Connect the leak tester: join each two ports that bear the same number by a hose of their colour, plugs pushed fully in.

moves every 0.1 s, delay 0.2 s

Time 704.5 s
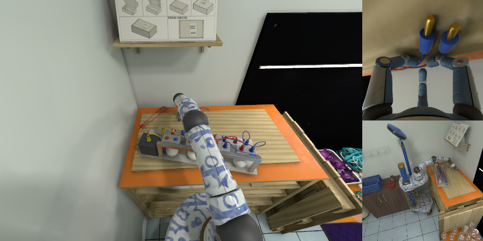C545 R510678449521585549437473573018t500483632i514509632m485509632e513595344 E497546

hold
hold
Rt500503500i498498500m502498500
Rt500501499i499499499m501499499
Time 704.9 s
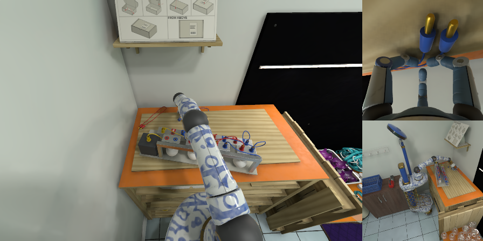C545 R510678449521585549437473573019t500483632i515509632m485509632e513595344 E497546

Rt500503498i495497497m504497498
Rt500501500i499500500m500500501
Rt500502500i497499499m502499499
Rt500501501i500500501m501500501
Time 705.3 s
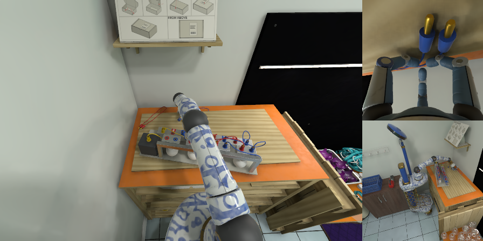C545 R510678449521585549437473573013t500485631i512507631m487507631e513595344 E497546

Ri499499500m502499500
Rt500503499i496497498m505497498
Rt500501500i499499500m501500500
R500501500t500503498i497498498m503498498
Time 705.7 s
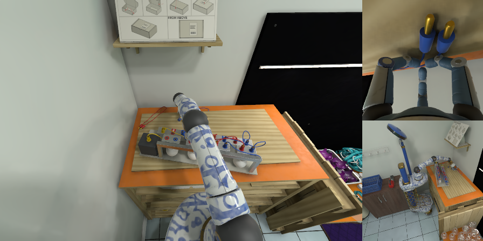C545 R510678449521585549437473573011t500486632i512507632m489507632e513595344 E497546

R500502500t500499501i502501502m498501502
Ri502501503
R501501500t500501502i500500503m501500502
Rt500504501i497498501m504498501
